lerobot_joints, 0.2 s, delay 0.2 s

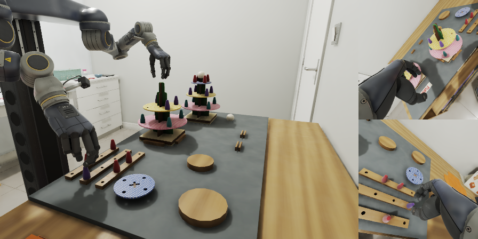R joints 72 80 -111 124 32 -67 77, 418 -244 77, 0 0 -100, 99 -17 0, 23, tips 15 27 125, 24 66 126, 7 66 126, -10 40 66, -21 39 59. L joints 107 81 -72 130 93 -72 3, 334 308 220, 0 0 -100, -94 33 0, 52, tips 15 -13 125, 23 -80 126, 6 -81 126, -10 -40 66, -21 -39 60. Torso joints 562. Base. Camera 822 -595 326, -38 88 -30, 92 39 0
{"right_j1.pos": 71.8, "right_j2.pos": 79.7, "right_j3.pos": -111.3, "right_j4.pos": 124.3, "right_j5.pos": 32.4, "right_j6.pos": -66.7, "right_j7.pos": 77.5, "right_grip.pos": 24, "right_thumb_x.pos": 15.3, "right_thumb_y.pos": 27.5, "right_thumb_z.pos": 124.9, "right_index_x.pos": 23.7, "right_index_y.pos": 65.9, "right_index_z.pos": 125.6, "right_middle_x.pos": 6.5, "right_middle_y.pos": 65.7, "right_middle_z.pos": 125.7, "right_ring_x.pos": -9.8, "right_ring_y.pos": 39.9, "right_ring_z.pos": 65.8, "right_little_x.pos": -21.0, "right_little_y.pos": 39.3, "right_little_z.pos": 59.2, "left_j1.pos": 106.8, "left_j2.pos": 81.4, "left_j3.pos": -72.3, "left_j4.pos": 130.0, "left_j5.pos": 92.7, "left_j6.pos": -72.2, "left_j7.pos": 3.2, "left_grip.pos": 54, "left_thumb_x.pos": 14.7, "left_thumb_y.pos": -13.5, "left_thumb_z.pos": 124.7, "left_index_x.pos": 23.4, "left_index_y.pos": -80.4, "left_index_z.pos": 125.5, "left_middle_x.pos": 6.4, "left_middle_y.pos": -80.6, "left_middle_z.pos": 125.6, "left_ring_x.pos": -9.6, "left_ring_y.pos": -39.9, "left_ring_z.pos": 66.5, "left_little_x.pos": -20.9, "left_little_y.pos": -39.4, "left_little_z.pos": 59.9, "t1.pos": 562.0, "forward.pos": 0.0, "left.pos": 0.0, "turn_left.pos": 0.0}

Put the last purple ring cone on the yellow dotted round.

{"right_j1.pos": 72.0, "right_j2.pos": 77.3, "right_j3.pos": -113.9, "right_j4.pos": 122.8, "right_j5.pos": 28.9, "right_j6.pos": -65.6, "right_j7.pos": 77.8, "right_grip.pos": 25, "right_thumb_x.pos": 15.4, "right_thumb_y.pos": 27.3, "right_thumb_z.pos": 124.9, "right_index_x.pos": 23.7, "right_index_y.pos": 65.8, "right_index_z.pos": 125.6, "right_middle_x.pos": 6.5, "right_middle_y.pos": 65.7, "right_middle_z.pos": 125.7, "right_ring_x.pos": -9.8, "right_ring_y.pos": 39.9, "right_ring_z.pos": 65.9, "right_little_x.pos": -21.6, "right_little_y.pos": 39.3, "right_little_z.pos": 59.5, "left_j1.pos": 106.7, "left_j2.pos": 81.4, "left_j3.pos": -72.3, "left_j4.pos": 129.9, "left_j5.pos": 92.7, "left_j6.pos": -72.2, "left_j7.pos": 3.2, "left_grip.pos": 54, "left_thumb_x.pos": 14.9, "left_thumb_y.pos": -13.7, "left_thumb_z.pos": 124.7, "left_index_x.pos": 23.4, "left_index_y.pos": -80.5, "left_index_z.pos": 125.5, "left_middle_x.pos": 6.3, "left_middle_y.pos": -80.8, "left_middle_z.pos": 125.7, "left_ring_x.pos": -9.6, "left_ring_y.pos": -39.9, "left_ring_z.pos": 66.6, "left_little_x.pos": -20.6, "left_little_y.pos": -39.4, "left_little_z.pos": 60.0, "t1.pos": 562.0, "forward.pos": 0.0, "left.pos": 0.1, "turn_left.pos": 0.0}
